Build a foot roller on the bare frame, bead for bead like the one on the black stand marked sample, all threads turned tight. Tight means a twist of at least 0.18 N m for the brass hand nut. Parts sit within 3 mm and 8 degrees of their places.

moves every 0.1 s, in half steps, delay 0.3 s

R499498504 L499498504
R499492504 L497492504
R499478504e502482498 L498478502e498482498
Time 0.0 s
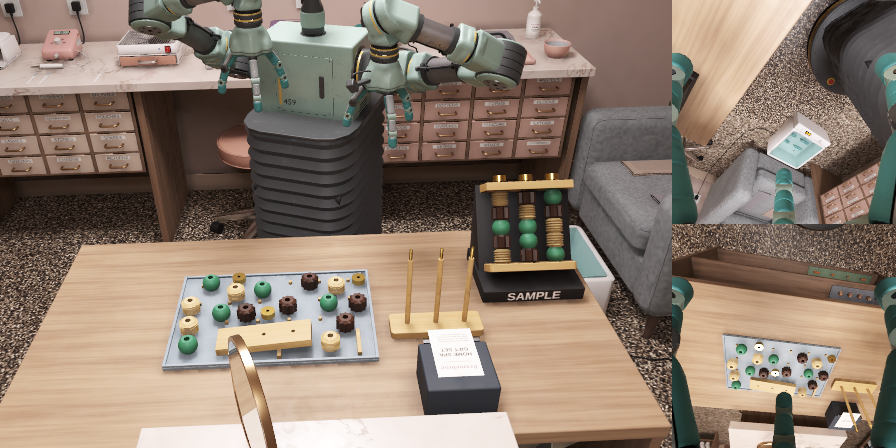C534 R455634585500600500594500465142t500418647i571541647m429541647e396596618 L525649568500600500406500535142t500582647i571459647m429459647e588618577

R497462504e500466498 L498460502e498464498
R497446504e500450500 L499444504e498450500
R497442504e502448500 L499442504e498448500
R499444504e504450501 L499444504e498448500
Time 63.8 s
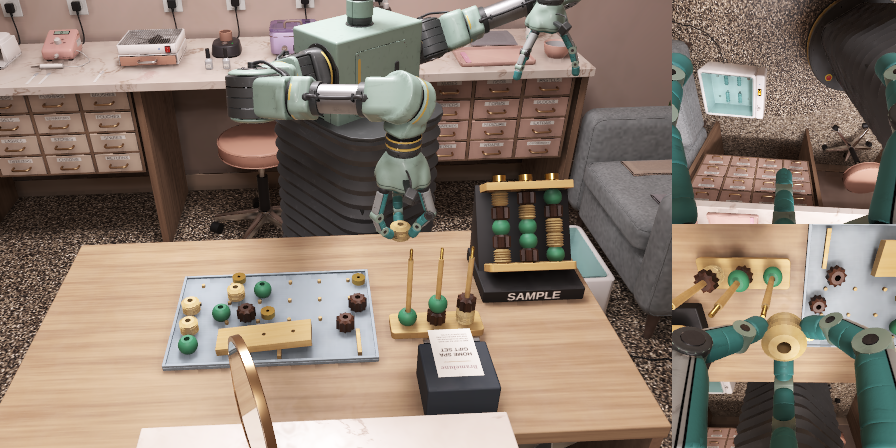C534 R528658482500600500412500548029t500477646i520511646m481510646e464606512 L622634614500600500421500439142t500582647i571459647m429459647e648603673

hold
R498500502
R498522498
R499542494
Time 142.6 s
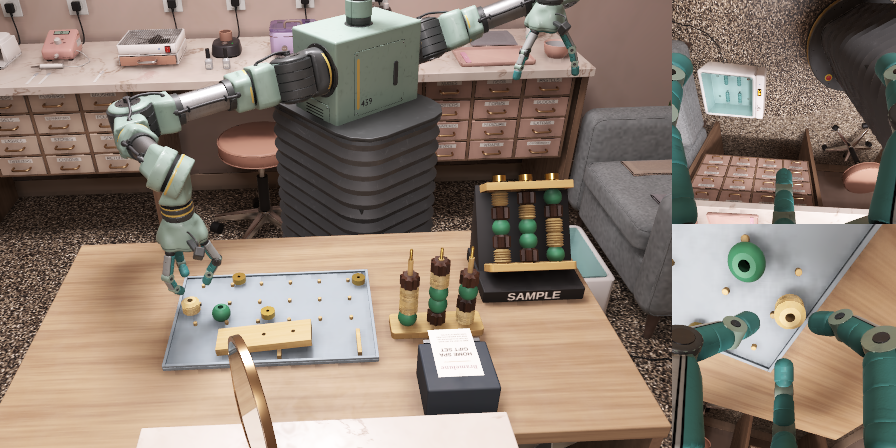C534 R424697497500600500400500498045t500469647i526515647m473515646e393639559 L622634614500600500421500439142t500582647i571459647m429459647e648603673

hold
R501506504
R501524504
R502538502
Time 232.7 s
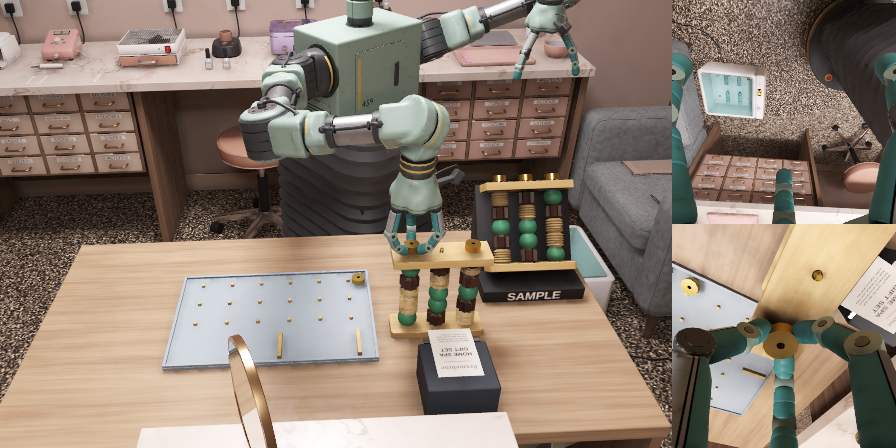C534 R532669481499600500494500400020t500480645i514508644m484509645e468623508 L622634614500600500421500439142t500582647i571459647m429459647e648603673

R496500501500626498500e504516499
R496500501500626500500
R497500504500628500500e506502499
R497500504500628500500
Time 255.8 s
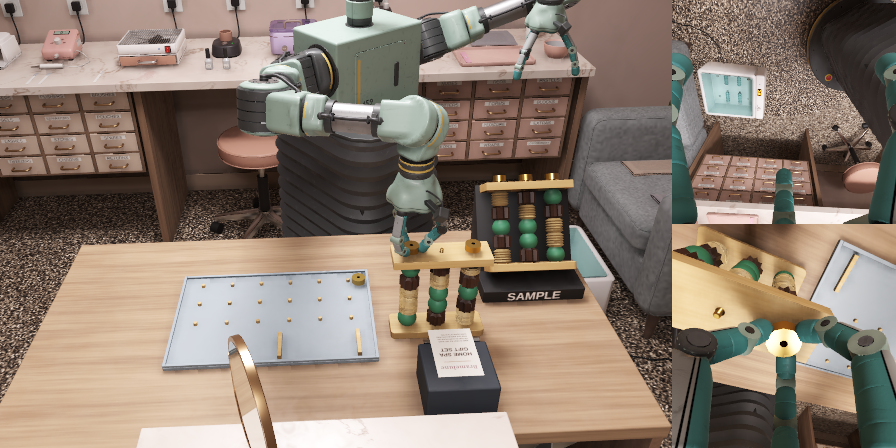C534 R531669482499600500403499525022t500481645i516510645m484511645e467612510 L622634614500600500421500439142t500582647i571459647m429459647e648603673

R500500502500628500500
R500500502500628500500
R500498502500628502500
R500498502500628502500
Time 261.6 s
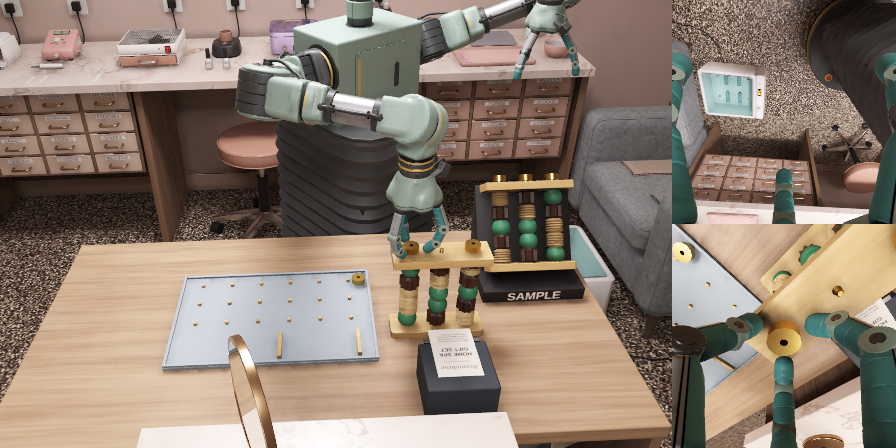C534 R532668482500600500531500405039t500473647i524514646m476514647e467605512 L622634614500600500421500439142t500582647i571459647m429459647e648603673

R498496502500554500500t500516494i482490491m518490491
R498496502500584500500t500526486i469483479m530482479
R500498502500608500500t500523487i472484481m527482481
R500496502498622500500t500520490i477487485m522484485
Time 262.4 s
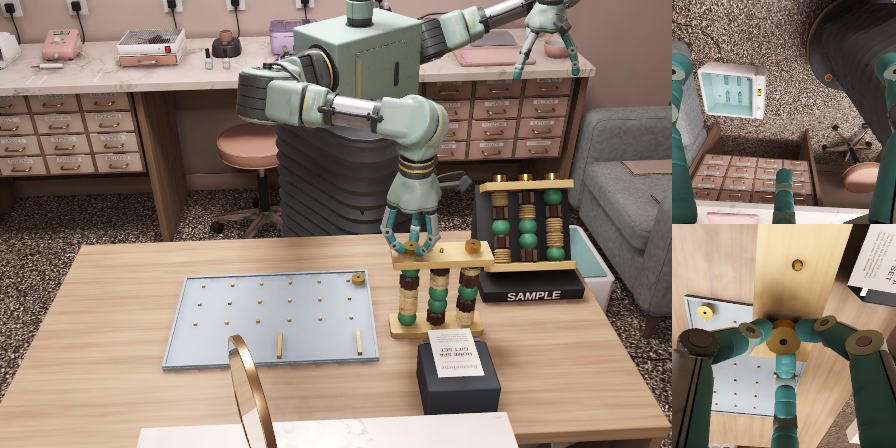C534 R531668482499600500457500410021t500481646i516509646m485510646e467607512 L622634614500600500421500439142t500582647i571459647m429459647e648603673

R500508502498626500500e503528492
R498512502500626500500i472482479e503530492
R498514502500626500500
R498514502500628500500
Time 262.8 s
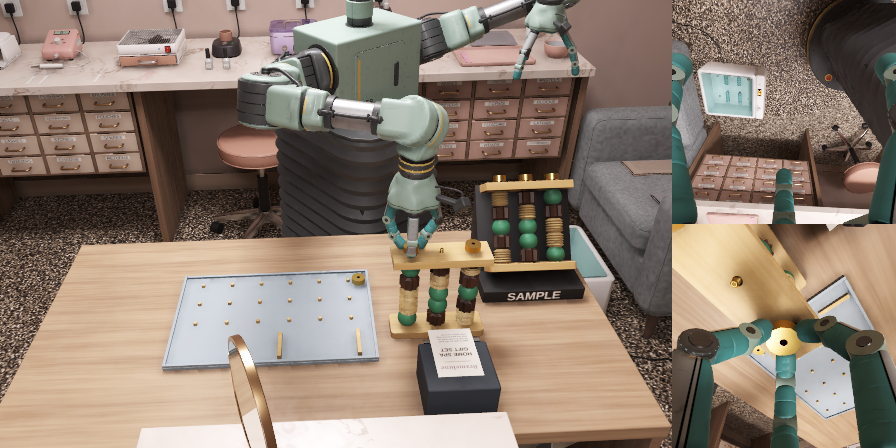C534 R531669482499600500404499471020t500482646i516510645m485510646e467609511 L622634614500600500421500439142t500582647i571459647m429459647e648603673

R498514502500628502500i471482478m527479478
R498514500502626502500t500525485
R498514500502626500500i470482478m527478478
R498514500502626500500t500526485
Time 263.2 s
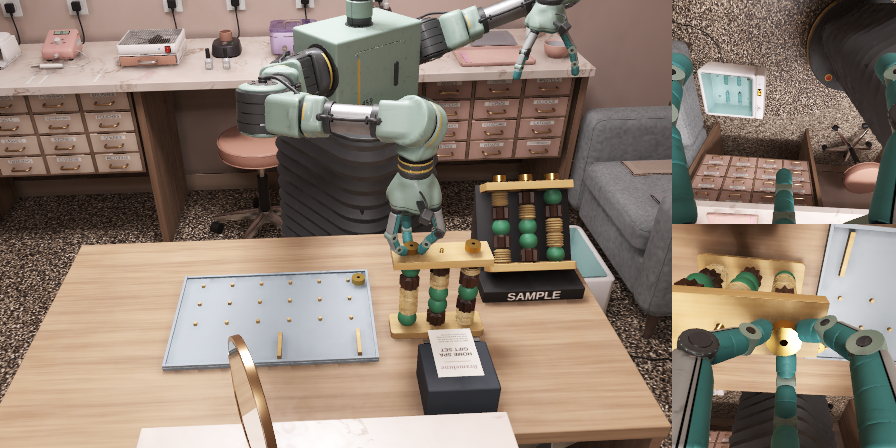C534 R531669482500600500414500551020t500482646i516510645m486511645e467613510 L622634614500600500421500439142t500582647i571459647m429459647e648604673

R498512500500624500500t500526484i469481476m528477476
R498512502502604502500
R498512502502584502500t500527484
R496512501502570500500t500528483i469480475m529477475
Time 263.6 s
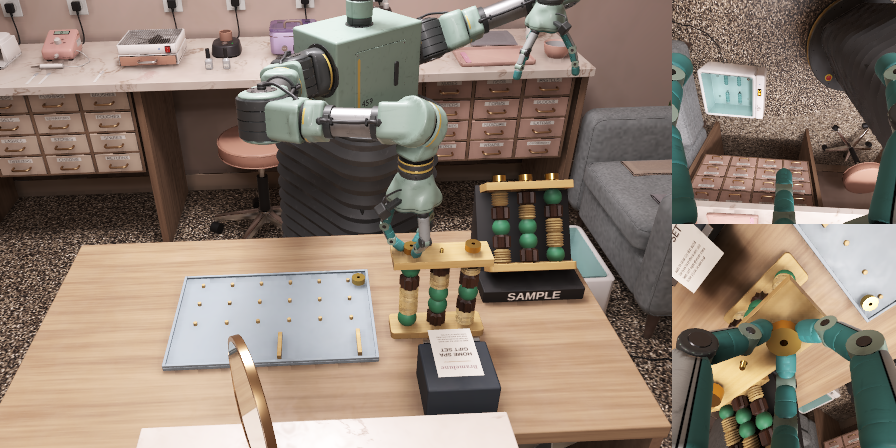C534 R532669482500600500480500598020t500482646i516510645m486510645e467616509 L622634614500600500421500439142t500582647i571459647m429459647e648603673

R496512501500566500500
R496512501500564500500
R496512501502564502500
R496512501502566502500
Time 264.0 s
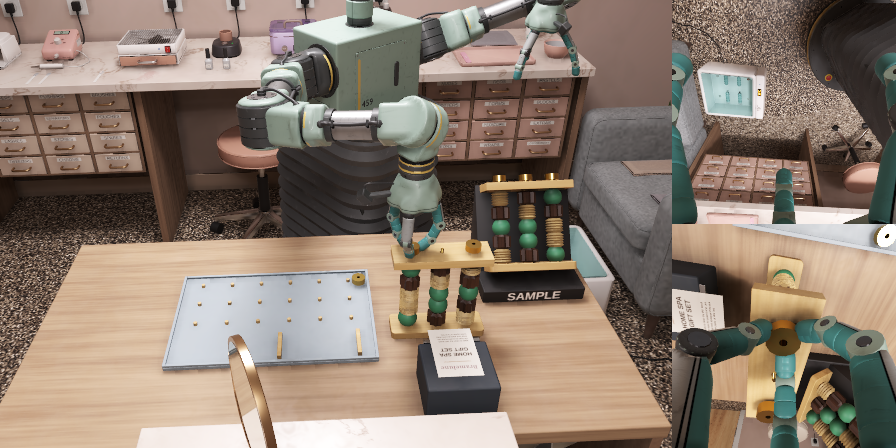C534 R532669482500600500539500592020t500481645i515509645m486510645e467618509 L622634614500600500421500439142t500582647i571459647m429459647e648603673

R496512501502566500500
R496512501502566500500m529476475
R496512501502566500500
R496512501502566502500
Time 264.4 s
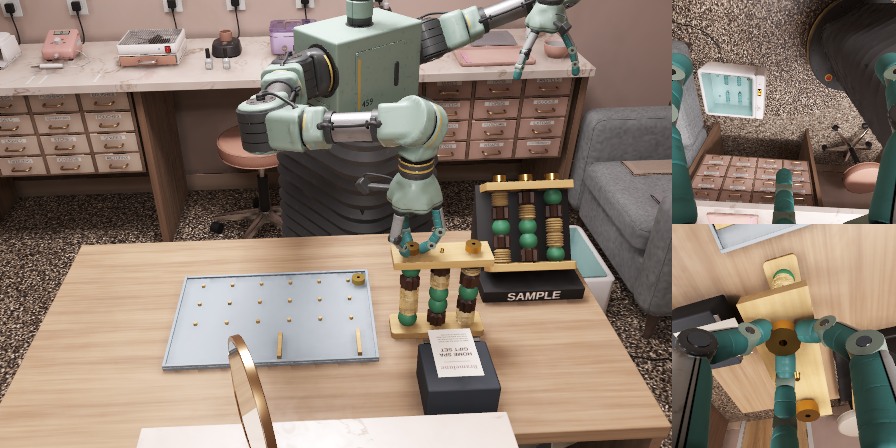C534 R532669482500600500574500567020t500481645i515509645m486510645e467620509 L622634614500600500421500439142t500582647i571459647m429459647e648603673

R496512501502562500500
R498498500500492500500i467482475m527474475
R498498502
hold
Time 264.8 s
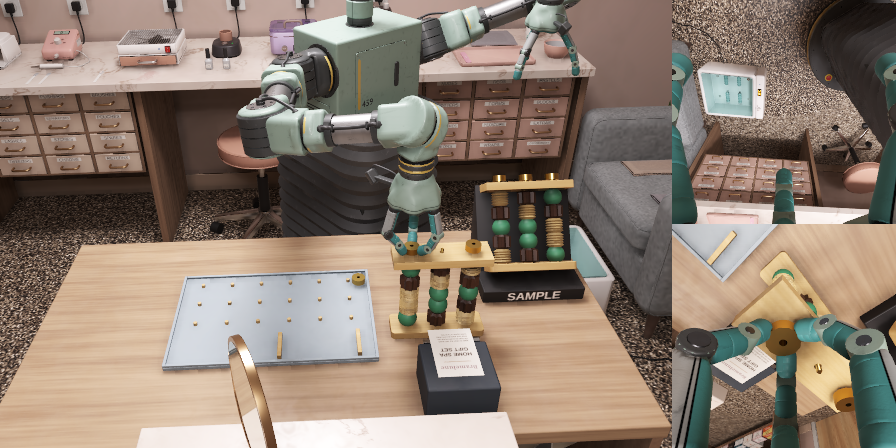C534 R532669482500600500595500530020t500481646i516508645m487511645e467622509 L622634614500600500421500439142t500582647i571459647m429459647e648603673

hold
hold
R496504501
R496508499500502500500
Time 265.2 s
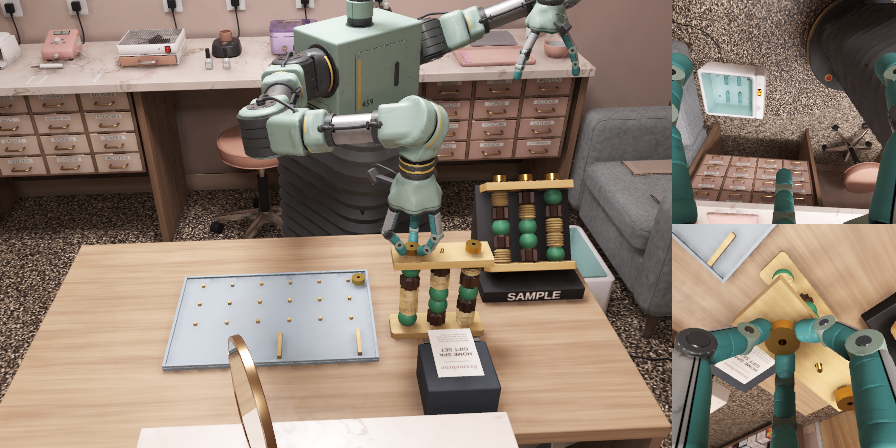C534 R532669482500600500594500533020t500481646i515509645m486509645e467622509 L622634614500600500421500439142t500582647i571459647m429459647e648603673

R498512500
R498514500500504500500
R496514499500510500500
R496514499502518500500i469482476m527475475
R496514499502524500500
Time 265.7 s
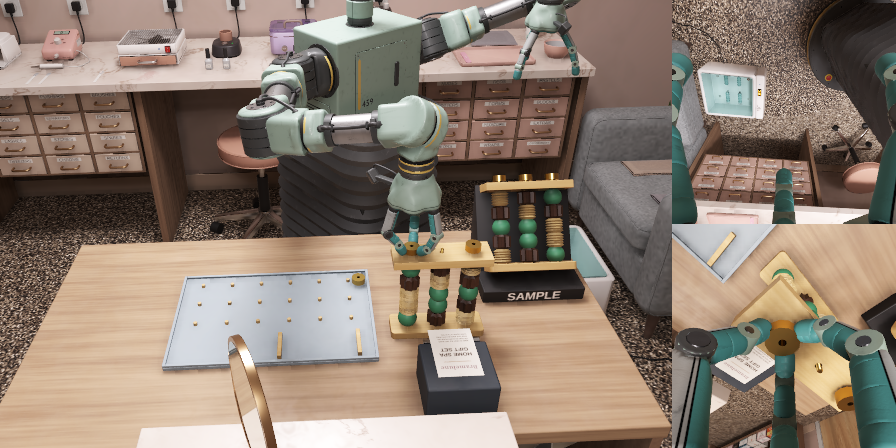C534 R532669482501600499594500533020t500481646i515509645m486509645e467622509 L622634615500600500421500439142t500582647i571459647m429459647e648603673

R496514499502526500500
R496514499502528500500m525473476
R496514499502526500500
R496514501500520500500
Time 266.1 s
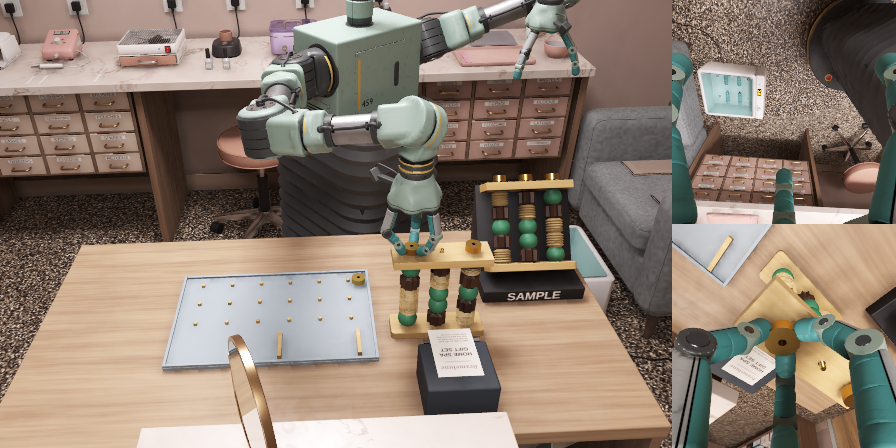C534 R532669482501600499597499524020t500480646i516508645m487510645e467622509 L622634615500600500421500439142t500582647i571459647m429459647e648603673

hold
Rt501530482i467485477m524472477
hold
hold
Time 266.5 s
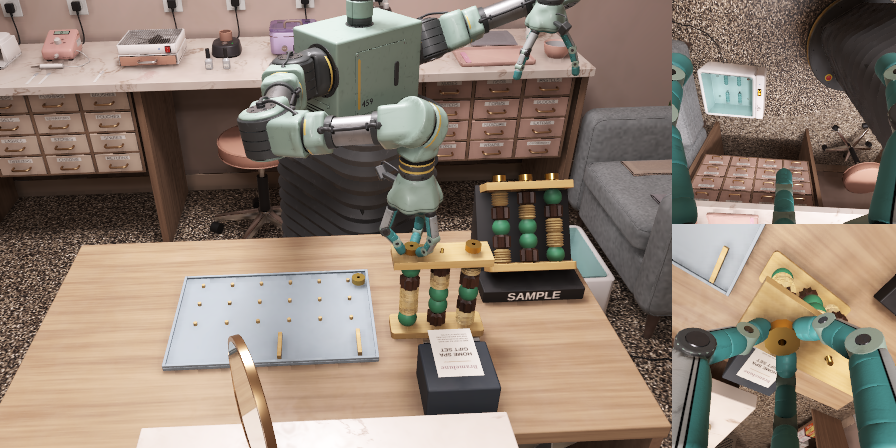C534 R532669482501600499600499509020t500480646i517507645m487510645e467623508 L622634615500600500421500439142t500582647i571459647m429459647e648603673

R496502501t500516493i482492491m515485490
R496492501t500499500i500499500m501500500
R496490501t500498500i501500500m499500500
R496490501t500498500i501501500m498500500
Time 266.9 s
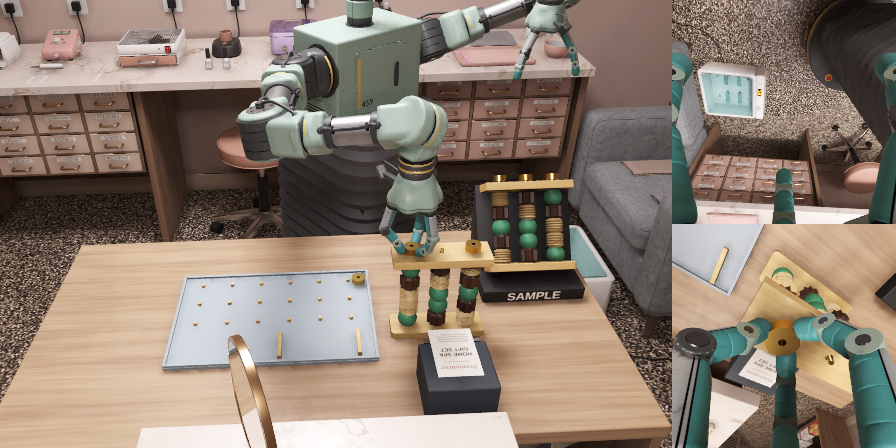C534 R532669482501600499600499508020t500480646i516507645m487510645e467623508 L622634614500600500421500439142t500582647i571459647m429459647e648603673

R496488501500500500500t500497499i502501499m497500499
R496480503500498500500t500495500i504503500m493502500
R495460509500488500500i505505500m491502500
R487444520500474500500m493502501
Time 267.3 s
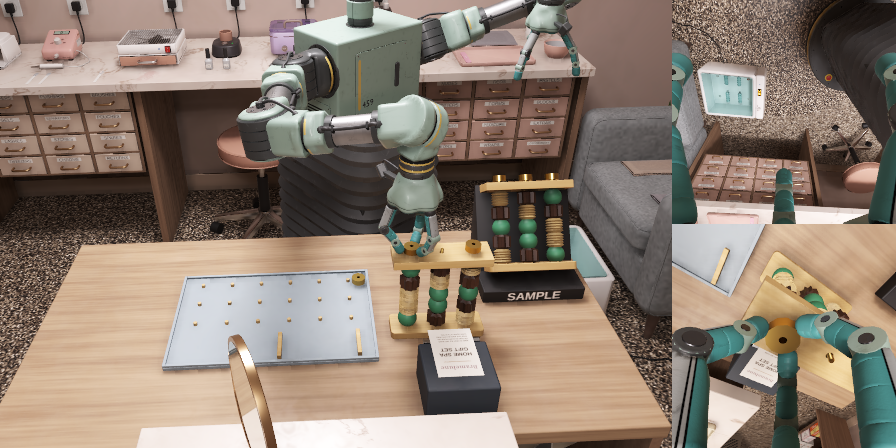C534 R532668481501600499600499507026t500477646i520508646m485512646e467623509 L622634614500600500421500439142t500582647i571459647m429459647e648603673

R469452548500446500500i501503500
R452474576500420500500
R442506589500400500500i500501501
R442530589500390500500
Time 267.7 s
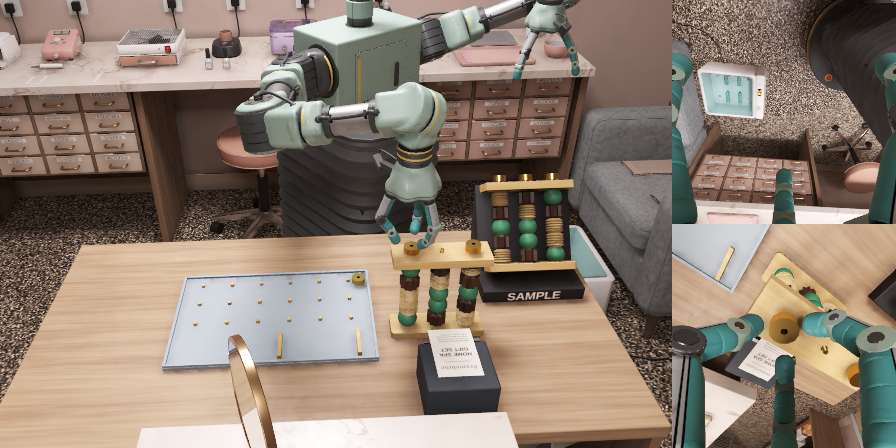C534 R531662483501600499599499515038t500473646i524513646m477514646e466618509 L622634614500600500421500439142t500582647i571459647m429459647e648603673

R449552580502386502500
R454564571502386502500
R462574561500386502500
R464582556500386500500
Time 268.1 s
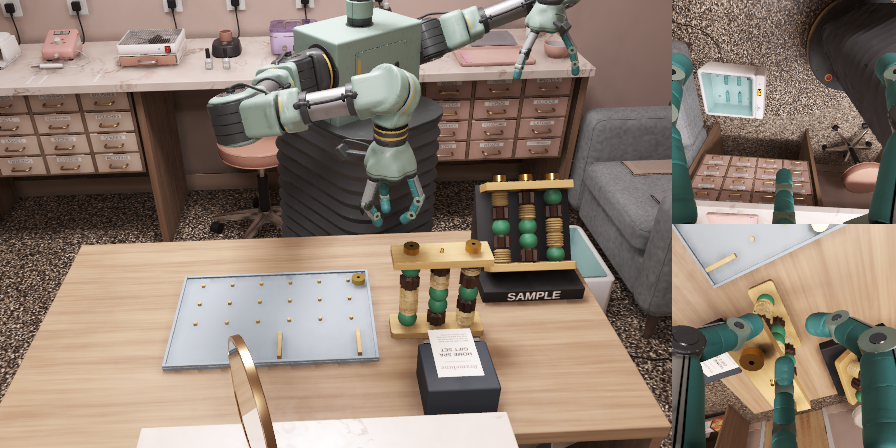C534 R521662498501600499573500568040t500473646i524514647m476514646e453617512 L622634614500600500421500439142t500582647i571459647m429459647e648603673

R469592548500386500500
R474602543500390500500
R480602532500404500500
R487590522500424500500
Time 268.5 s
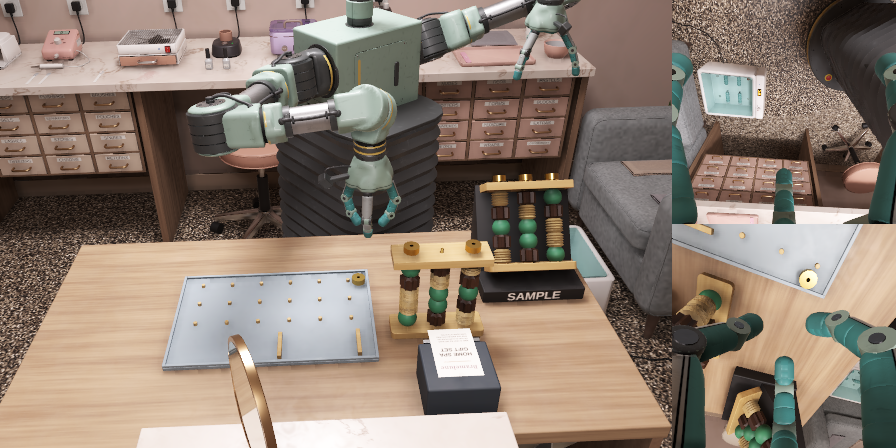C534 R514676510500600499506501600040t500473646i524514647m476514646e443623514 L622634614500600500421500439142t500582647i571459647m429459647e648603673

R492556513500456500500
R497524508500482500500
hold
hold
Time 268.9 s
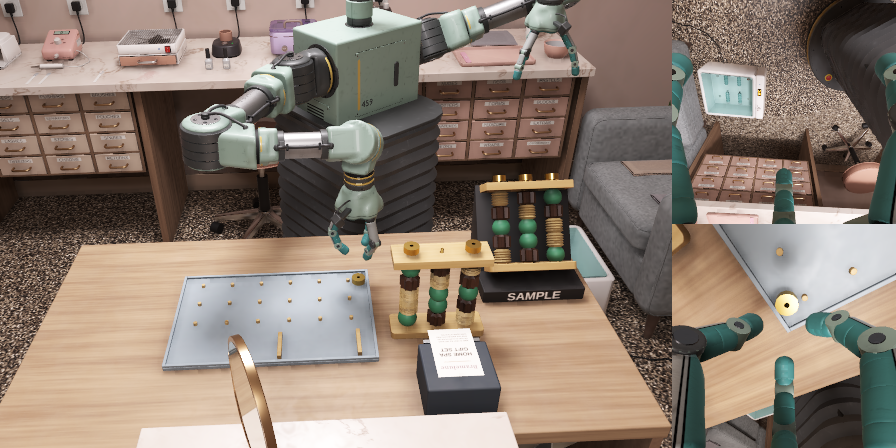C534 R509695516500600500445500583040t500473646i524514647m476514646e439631515 L622634614500600500421500439142t500582647i571459647m429459647e648603673

hold
R498516500t500501500i497498499m501499500
R498534500t500507498i489493496m509494497
R500548500t500502499i496497498m503498499
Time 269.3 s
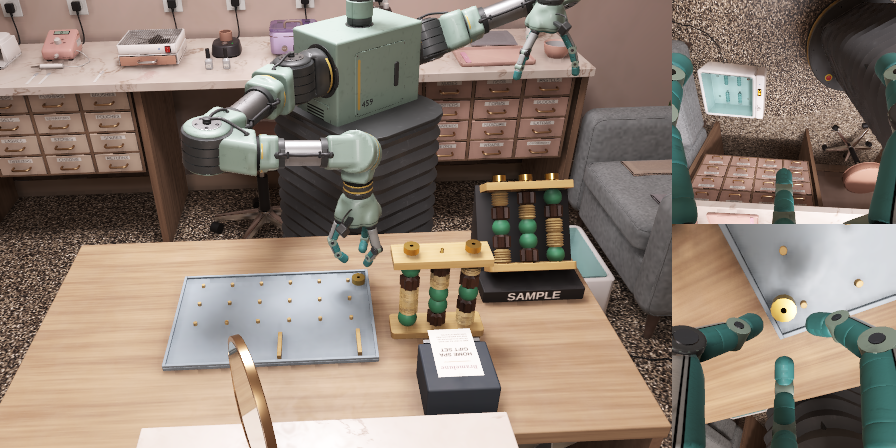C534 R509698517500600500438500579040t500473646i524514647m476514646e439632515 L622634614500600500421500439142t500582647i571459647m429459647e648603673

R500550502t500508497i489494495m510494496
R500548502t500498502i505503502m497502502
R500540502t500497502
R500524502i507504503
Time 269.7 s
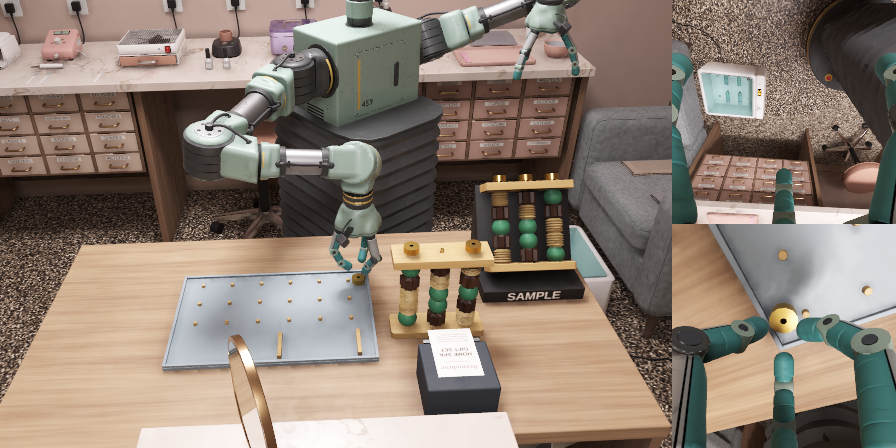C534 R509705517500600500438500579028t500476645i518510644m481511645e439634515 L622634614500600500421500439142t500582647i571459647m429459647e648603673

hold
hold
hold
R498500502t500504500i496498500m504498500
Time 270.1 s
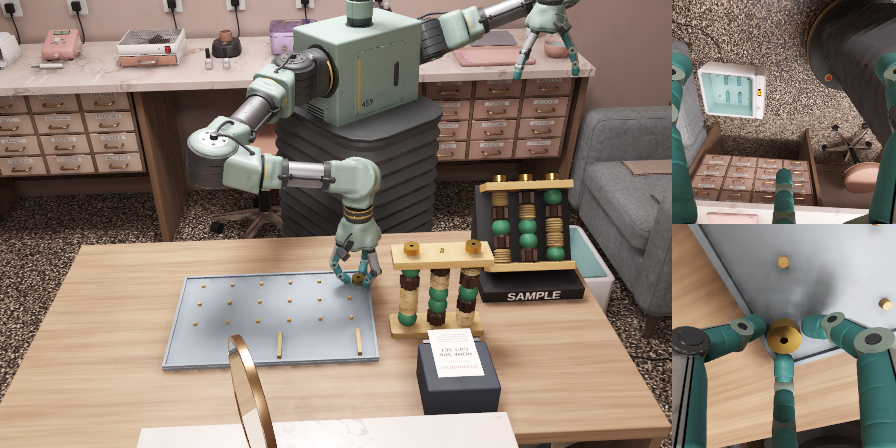C534 R509712517500600500438500579034t500475646i522512646m479512646e440638515 L622634614500600500421500439142t500582647i571459647m429459647e648603673

hold
Rt500505500i496498500m504498500
R498498502t500504500i496498500m504498500
Rt500507497i490494495m510494495
R498500502t500517491i478487486m522487486
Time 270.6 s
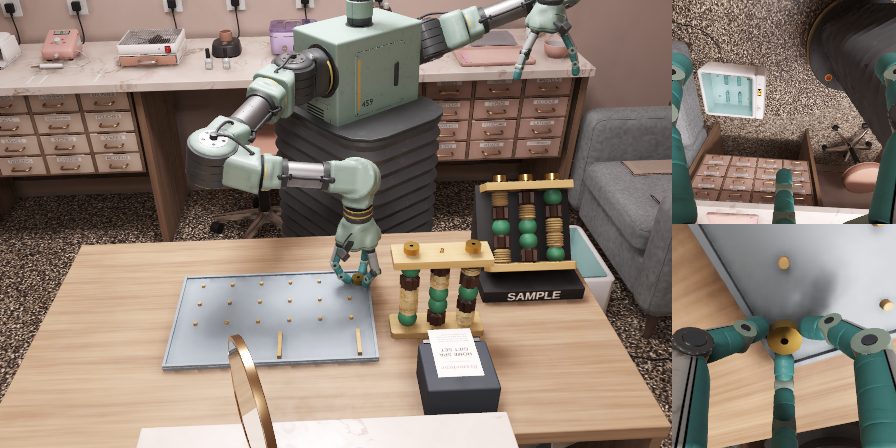C534 R509712516500600500438500579028t500478646i519511646m481511646e440638515 L622634614500600500421500439142t500582647i571459647m429459647e648603673

Rt500524486i470483478m530483478
R500496502t500521488i473485482m527484481
R500488502m528484480
R500478502500498500500t500521489i473486482
R500454502500490500500t500521488i472486481m529483479
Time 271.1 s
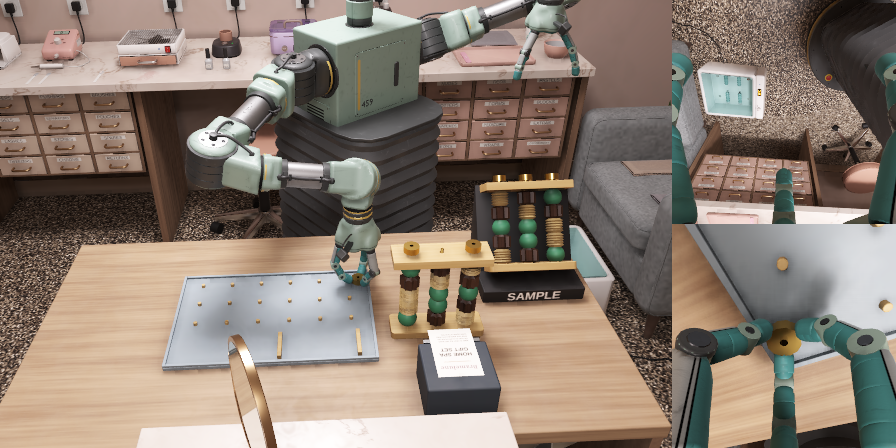C534 R509713516500600500438500579021t500482645i516509645m484510646e440639515 L622634614500600500421500439142t500582647i571459647m429459647e648603673

R502430500500476500500e500460498 Le500500498
R504406497500450500500
R509394491500424500500
R516392486500406500500
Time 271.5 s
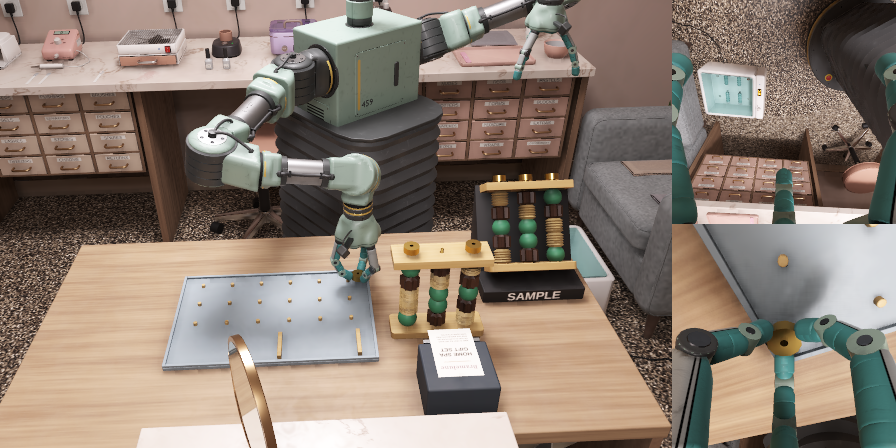C534 R509709517500600500437500577021t500482645i516509645m484510646e440637515 L622634614500600500421500439142t500582647i571459647m429459647e648603673

R521396479500398500500
R528406473500394500500
R531414468500394500500
R537422465500394500500
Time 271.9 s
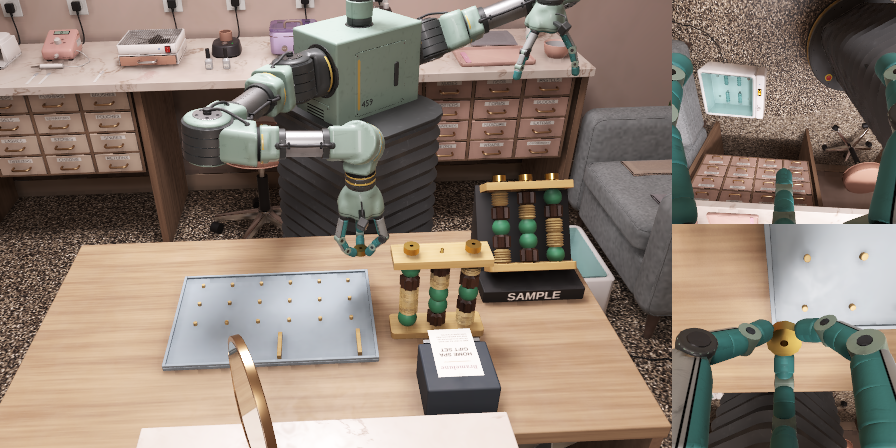C534 R511690515500600500410500544021t500482645i516509645m484510646e440626515 L622634614500600500421500439142t500582647i571459647m429459647e648603673

R539428461498394500500
R544436455498394500500
R549442450498394500500
R556448443498394500500
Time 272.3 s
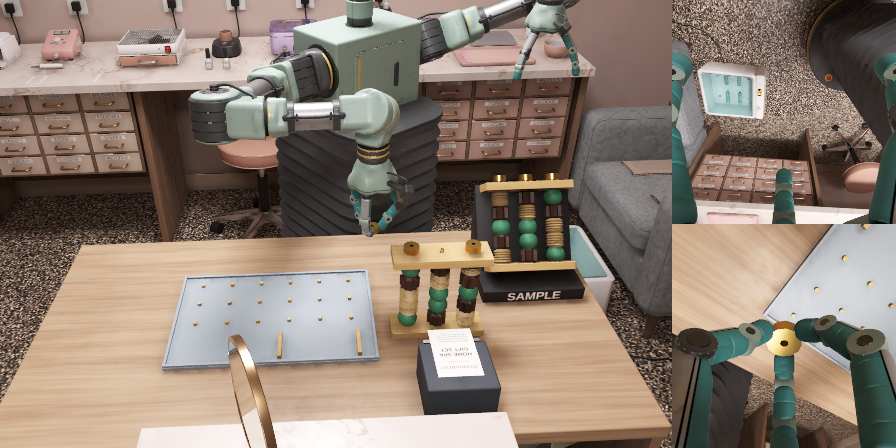C534 R517674509500600501403500476021t500482645i516509645m484510646e446616514 L622634614500600500421500439142t500582647i571459647m429459647e648603673

R561456437498394500500
R567466432498396500500
R570476427498400500500
R566488432498414500500
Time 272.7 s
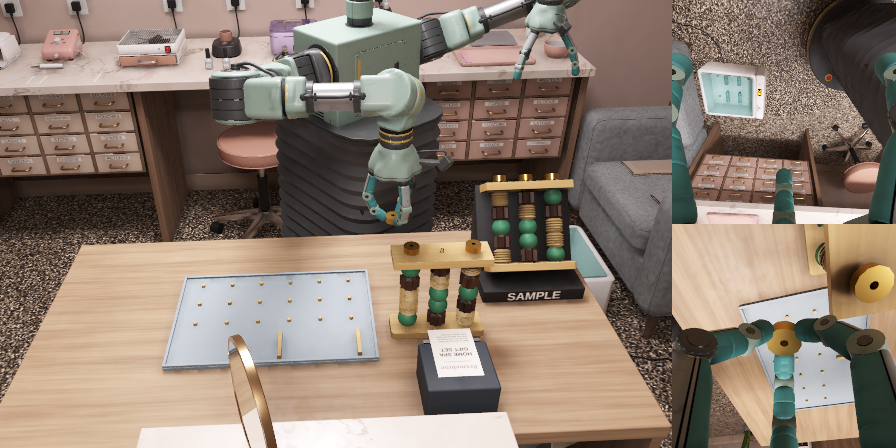C534 R526663499500600500441500419021t500482645i516509645m484510646e457607513 L622634614500600500421500439142t500582647i571459647m429459647e648603673

R554496443498434500500
R533500466498462500500t500521488i471486481m529482478
hold
hold
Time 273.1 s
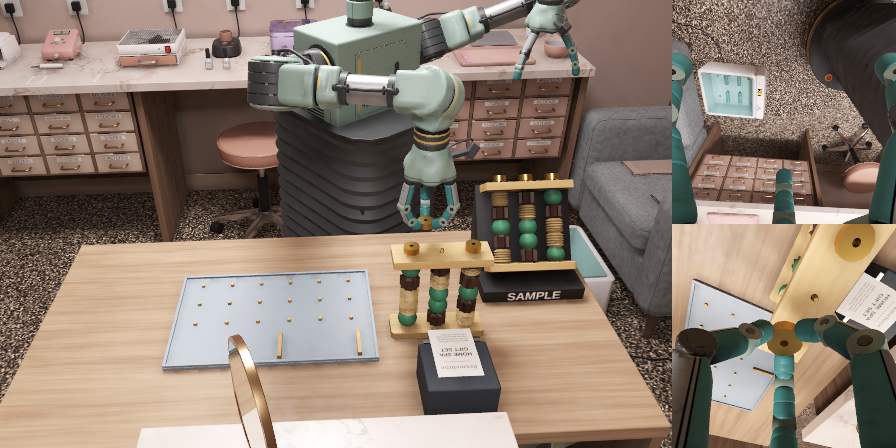C534 R540658485500600500501500400021t500482645i516509645m484510646e474602513 L622634614500600500421500439142t500582647i571459647m429459647e648603673

hold
R498496502
R501504504
R507518507i472487482
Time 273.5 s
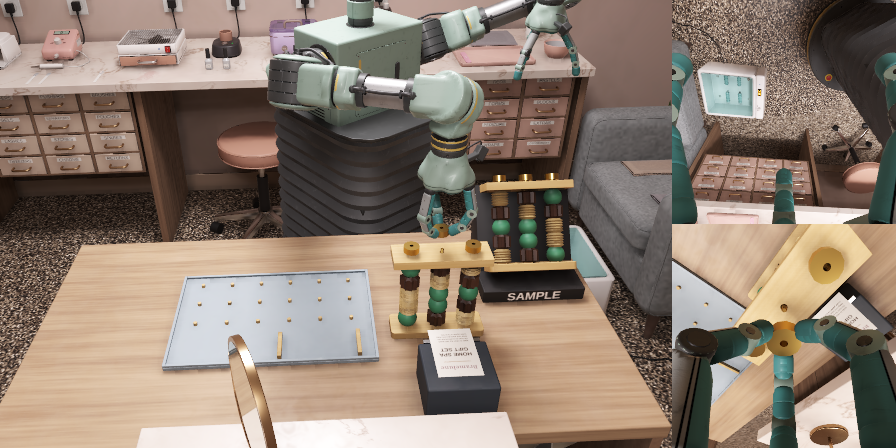C534 R544659481500600500518500402021t500482645i516509645m483509646e481602513 L622634614500600500421500439142t500582647i571459647m429459647e648603673

R507532509
R505536507
R499528504
hold
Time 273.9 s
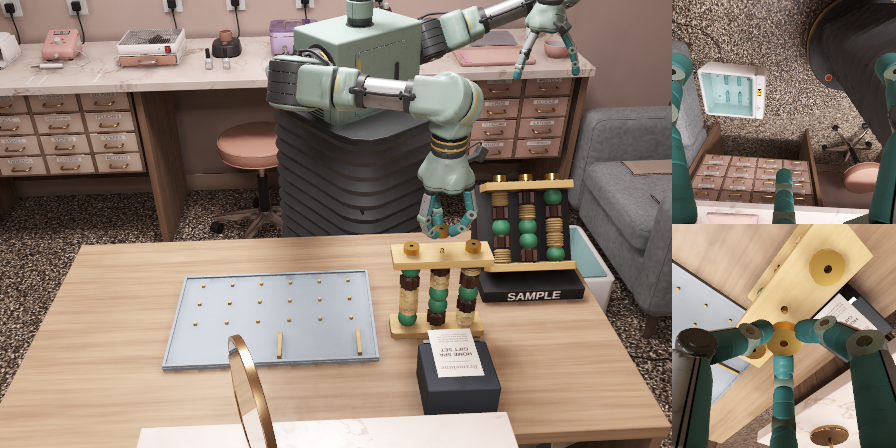C534 R545660481500600500517500402021t500482645i515509645m483509646e481602513 L622634614500600500421500439142t500582647i571459647m429459647e648603673

hold
hold
R498498502
R498502502502498500500
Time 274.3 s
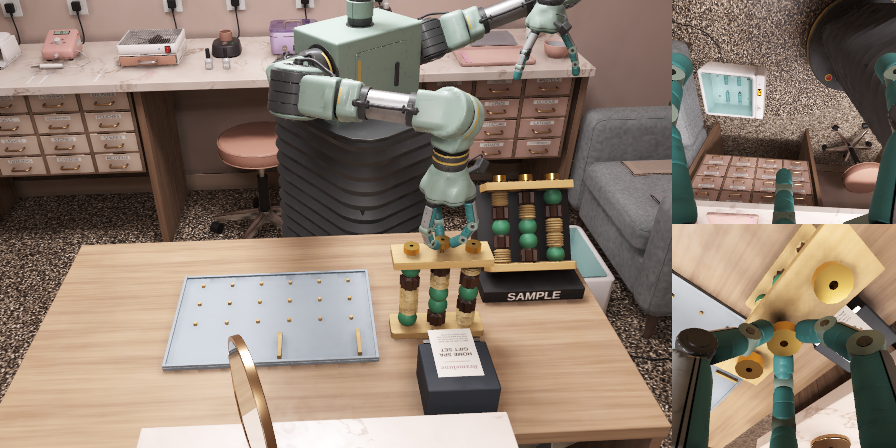C534 R546666482500600500518500402021t500482645i515510645m483509646e481606512 L622634614500600500421500439142t500582647i571459647m429459647e648603673

R498504502
R497504504
R497504504
R498504502
R498504502i473486482m530484478
